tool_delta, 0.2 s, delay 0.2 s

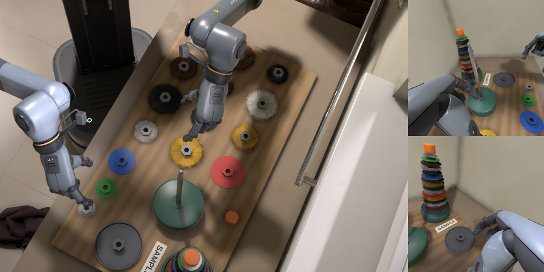R -190 1280 397, 40 91 4, -1 5 -100, 54, tips 17 -4 124, 27 90 124, 6 44 75, -13 40 67. L 45 1243 548, -40 91 -2, -16 -5 99, 54, tips 17 4 124, 27 -90 124, 6 -44 75, -13 -40 67. Base. Camera 1463, 6 92 38, 100 -7 0

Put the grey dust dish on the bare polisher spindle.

R513562566487502528480t500517486i500490487m500500500r500500500 L470503517512502471480t500483485i500510487m500500500r500501500 B500500500
